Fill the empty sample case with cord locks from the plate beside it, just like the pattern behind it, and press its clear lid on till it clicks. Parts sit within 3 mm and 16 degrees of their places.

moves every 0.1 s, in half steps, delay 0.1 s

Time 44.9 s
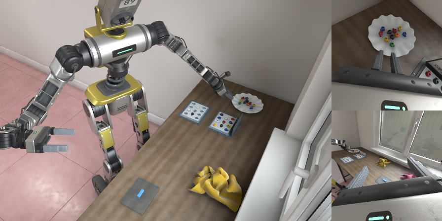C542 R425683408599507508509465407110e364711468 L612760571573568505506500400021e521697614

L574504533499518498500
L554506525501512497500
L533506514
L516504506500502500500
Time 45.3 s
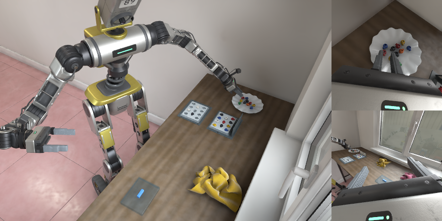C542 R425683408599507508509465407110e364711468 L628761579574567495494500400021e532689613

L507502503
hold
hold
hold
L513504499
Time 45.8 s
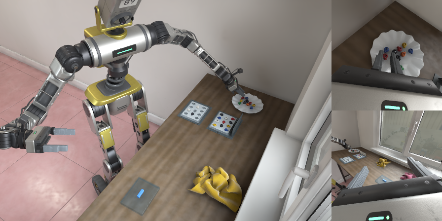C542 R425683408599507508509465407110e364711468 L630761580574567495493500400021e534688612

L529508498500502500500
L539516498500506500500
L540524500500506500500
L528522499
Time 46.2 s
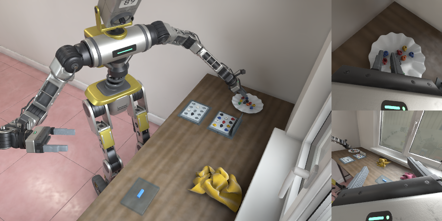C542 R425683408599507508509465407110e364711468 L635763580574567493491500400021e538688609

L511520498
L500514500
L498506501
hold
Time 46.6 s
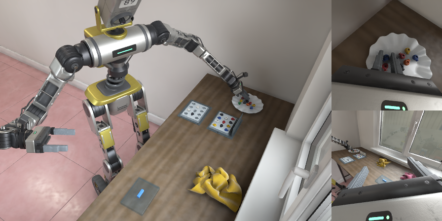C542 R425683408599507508509465407110e364711468 L639767580574567492489500401021e542691604

L500502500
L500500500500500500492
L500500500
hold
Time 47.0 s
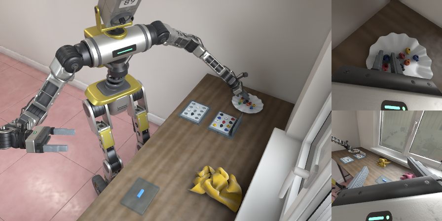C542 R425683408599507508509465407110e364711468 L639768580574567492489500401016e542691604

L500500500500500500494
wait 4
L500482500e499490510
L494464499e495476522
L474446493e481464541
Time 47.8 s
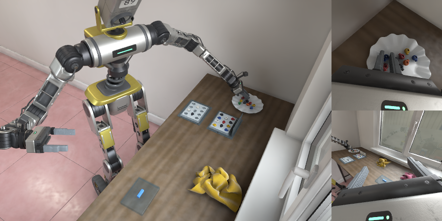C542 R425683408599507508509465407110e364711468 L639765580574567492489500401016e541690605

L447440484500502500500e463466553
L418456476e439488553
L402478473500502500500e424512544
L396492472
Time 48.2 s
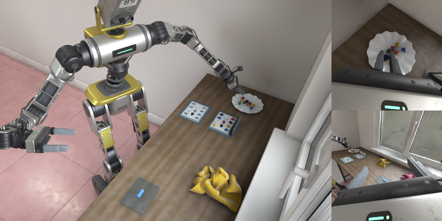C542 R425683408599507508509465407110e364711468 L625755576574567492488500401016e533684615

L393496471500502500500
L393498471
L393500471500502500500
L392502469e417522508
